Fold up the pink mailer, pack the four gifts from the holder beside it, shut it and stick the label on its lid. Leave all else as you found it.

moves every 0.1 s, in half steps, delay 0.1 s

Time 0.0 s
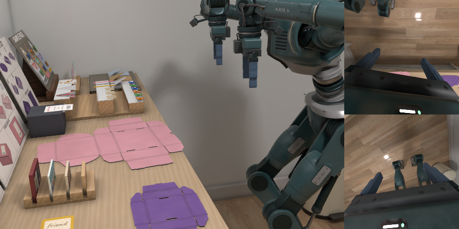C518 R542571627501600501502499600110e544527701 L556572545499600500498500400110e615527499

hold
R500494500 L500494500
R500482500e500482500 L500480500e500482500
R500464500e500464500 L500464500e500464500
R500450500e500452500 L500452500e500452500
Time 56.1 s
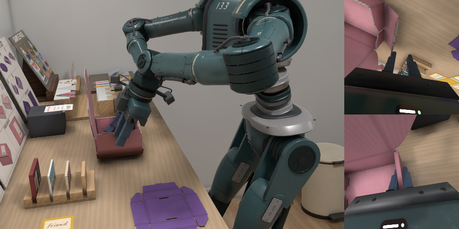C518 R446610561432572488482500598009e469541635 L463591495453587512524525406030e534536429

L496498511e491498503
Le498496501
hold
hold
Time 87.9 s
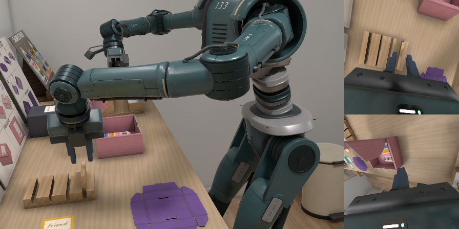C518 R456584581510587451483550585000e490537671 L446594468493590543598499518026e525540434

hold
L498502499499500502500
L500516500
L499534502
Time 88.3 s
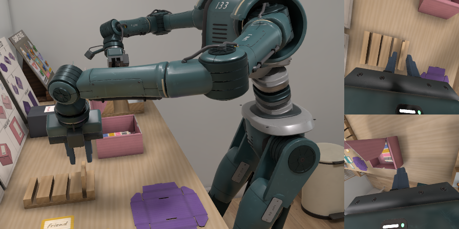C518 R456584581510587451483550585000e490537671 L446594468492590542598500518026e524540434

L499544502500498500500
L498542501500498500481
L500528500e498502501
hold
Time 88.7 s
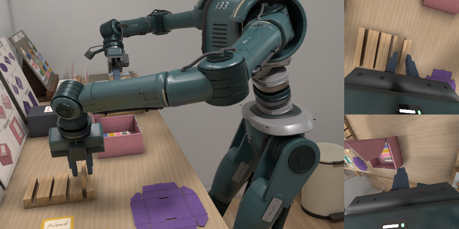C518 R456584581510587451483550585000e490537671 L446602469492590542598500518018e524543435

hold
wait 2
L500498500
L500480500
L500456500
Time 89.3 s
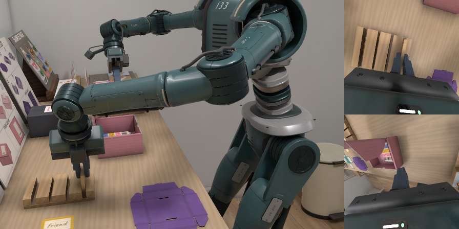C518 R456584581510587451483550585000e490538671 L446603469492590542598500518007e524542435

L504424499
L513404504500498500500
L531422528508478494500
L550456555519456487500
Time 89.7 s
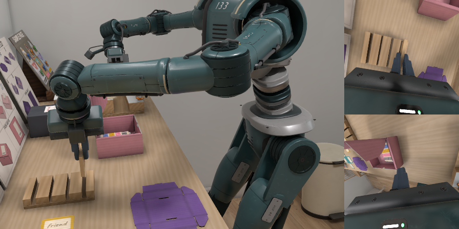C518 R456584581510587451483550585000e490538671 L447589469491591542598501519007e526538433

L561482569524442484500
L561484573526440483500
L556484578526440483500
L549486580526440483500
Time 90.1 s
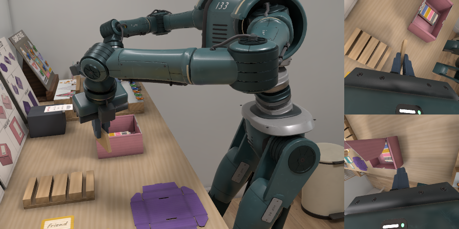C518 R456584581510587451483550585000e490538671 L458582482483585550585487552007e538536428

L536492586526440483500
L523494591526440483500
L503500593526438483500e482502503
L490504593524438482500
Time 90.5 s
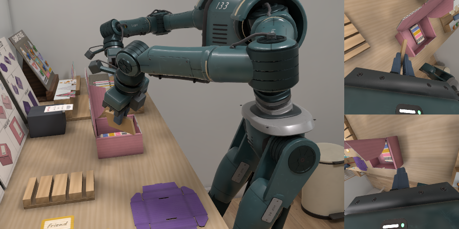C518 R456584581510587451483550585000e490538671 L466580499470578554553466578007e544536426

L481506590524440482500
L479508588524442484500
L478510585524442484500
L476510587524440484500
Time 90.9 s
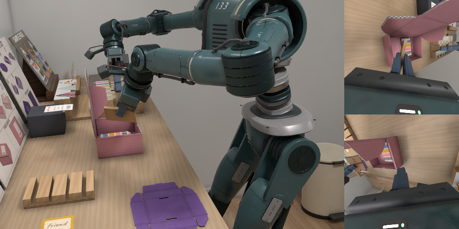C518 R456584581510587451483550585000e490538671 L463581518456574551513448585007e532539430

L482506559518458489500
L492502525509480497500
L498498499
hold
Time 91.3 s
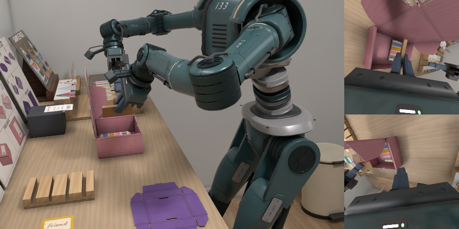C518 R456584581510587451482550585000e490538671 L460582531447571546484438577007e521546437

L499502502
L493524517
L484550537e470530530
L479566548e462540541
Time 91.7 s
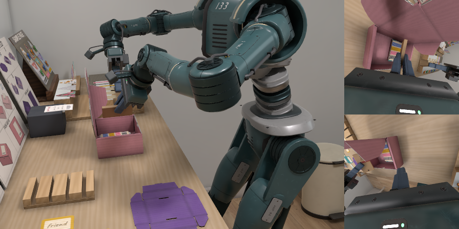C518 R456583581510587451483550585000e490538671 L459584532447571546485438577007e520547438

L478566550e466544544
L484554539e476538537
L489538528500500500523
L496520513
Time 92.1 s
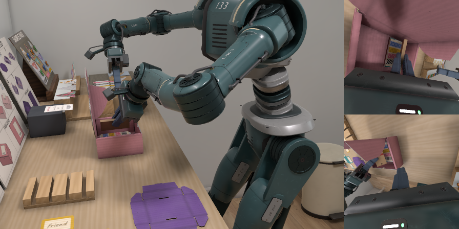C518 R456583581510587451483550585000e490537671 L454598542447571546484438577007e512557448

hold
L500500500
hold
hold
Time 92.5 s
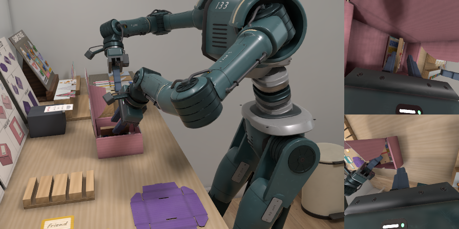C518 R456584581510587451483550585000e490537671 L454600543447571546484438577030e512557449

hold
L496500493494500498500
L493502483486500498500
L495506475476500495500
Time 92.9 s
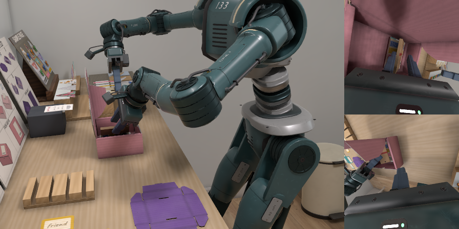C518 R456584581510587451483550585000e490538671 L454600542447573544484441579030e512557449

L502506471469500493470
L516472467479504487500
R501500498 L529430465500510481500e511438464
R514506467504502507500 L538424443513514477500
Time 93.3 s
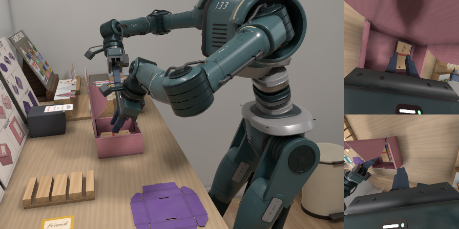C518 R456584581510587451483550585000e490538671 L456596536454582533482455587017e508552449

R531512426510504516500 L540444418516516476500
R539518399513506521500e443500434 L532470397516516476500
R535520393513508521500e434498415 L521490391518516476500
R526522393513508521500 L502508392518516476500
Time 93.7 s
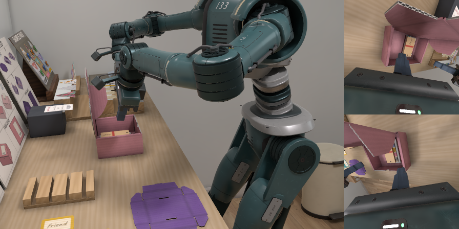C518 R461586565499590457480542589000e483538664 L463586519472584546483448584000e522541436

R518526393511508520500 L483520399515514477500
R511528390511508520500 L479518431511510485500
R506530393511508520500 L490508470
R501540421508506515500
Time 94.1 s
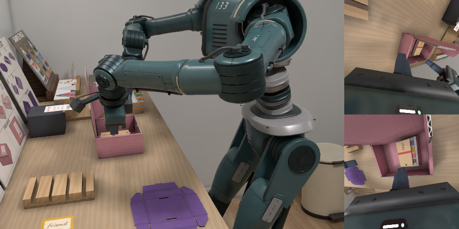C518 R465592543484592466480531593000e470540640 L460589501488582556483442580000e531541431

R496558457
R493570481
R494570486 L499500502500500500500
R497548489
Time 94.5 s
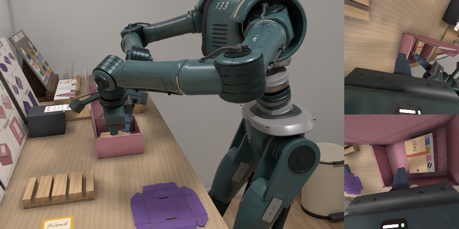C518 R464604534479592468480528594000e467545626 L461589501488582556483443580000e531541431

R499522496
hold
hold
R500498500
hold
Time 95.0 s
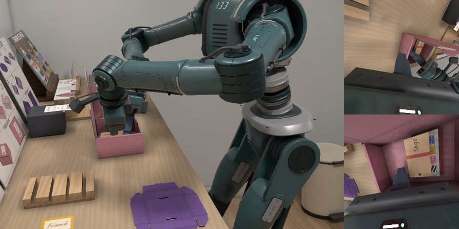C518 R464608532478592468480528594000e468549624 L461589501488582556483442580000e531541431

hold
R500498500 L499502502
hold
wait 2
R498510499 L483508493500502500500
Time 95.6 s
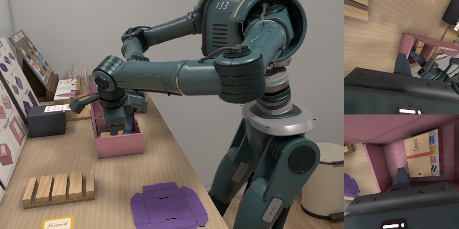C518 R464608532479592468480528594000e468548624 L461589501488582556483442580000e531541431

R497520497 L464514489
R497526497500502500500 L431516485
R499522498 L411512491
R499514498 L417512525
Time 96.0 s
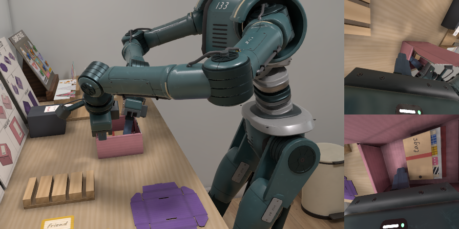C518 R463612532478592468481528594000e468550624 L451592499488582557484442580000e526543434

L447514557
L503510545
L547502517
L563500505502494507500
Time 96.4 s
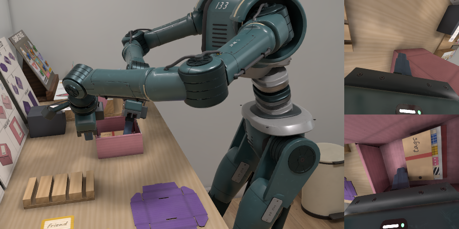C518 R463612532478592468481528594000e469551623 L446594507488582556484442580000e518545439

L555498517506490514500
L544488532509486524500
L531476543510482528500
L514470550506480527500
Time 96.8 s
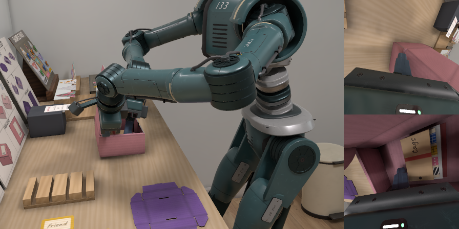C518 R464612531478592468481528594000e468551623 L454593511473577558485437577000e527545434

L494470555501480525500
L474476551493480523500e466500517
L458484542487482521500
L449492528487488515500
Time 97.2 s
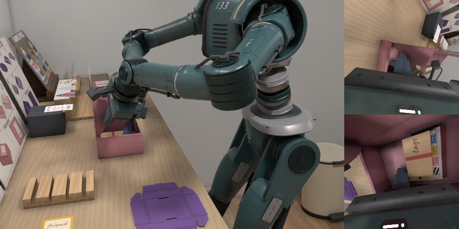C518 R463612532478592468481528594000e469551623 L452588520452572550484437576000e527545434

R502508501501500498500 L449498518491492510500
L460500507494496505500
L477502501
hold
